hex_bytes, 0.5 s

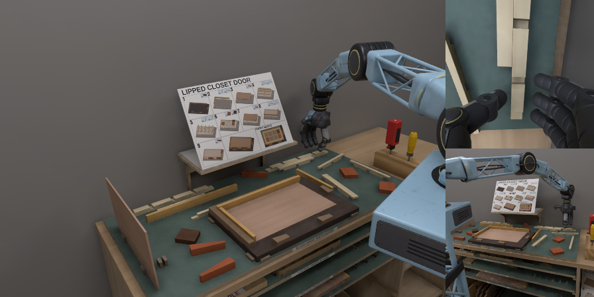R 407 686 1575, -3 100 5, -49 -5 87, 36, tips 0 -31 175, 30 28 178, 0 28 178, -30 28 178. Base. Camera 1610, -2 40 92, 100 5 0

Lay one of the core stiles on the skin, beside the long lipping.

80D7F98FA800800800C37800800800800800800800800800800800800800800800
